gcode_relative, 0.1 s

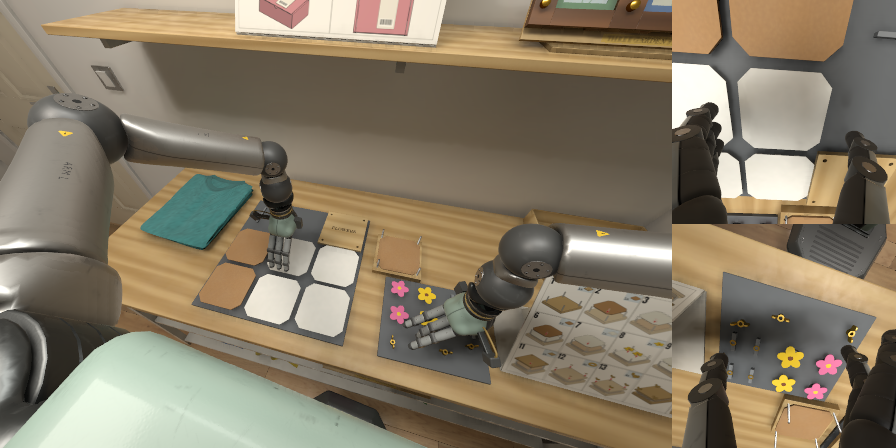R 391 -167 102, 1 -1 -100, -43 90 -1, 126, tips 0 -76 145, 23 102 129, 0 74 146, -23 101 131. L 510 310 74, -1 1 -100, 100 7 0, 126, tips 0 81 141, 23 -79 144, 0 -79 143, -23 -79 143. Base. Head 19 49. Camera 129 26 689, 62 21 -75, 32 -95 0

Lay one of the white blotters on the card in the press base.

T2 G91 G1 X0.0 Y0.0 Z-6.9
